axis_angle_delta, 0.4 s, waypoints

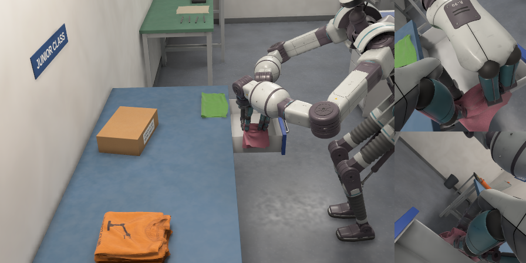R 588 156 799, 18 30 -94, -1 95 30, 0, tips 21 47 153, 29 68 154, 5 63 156. L 668 158 803, 0 28 -96, 0 96 28, 0, tips 21 -46 154, 30 -64 155, 5 -60 154. Base. Camera 835 2038 1892, 4 -86 -51, -100 -2 -4

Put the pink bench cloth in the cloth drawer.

right position: 0.2 -7.6 -8.3; rotation: 1.00 0.08 0.03 2.6; thumb: 0.4 2.7 -1.1; index: 0.0 -1.3 -0.6; middle: 0.1 -1.1 -0.6
left position: 0.0 -7.5 -8.3; rotation: 0.99 -0.03 -0.12 2.5; gripper: 0.1; thumb: 0.4 -2.8 -1.1; index: -0.2 2.0 -0.9; middle: 0.1 0.8 -0.4
base: 0.0 0.0 0.0
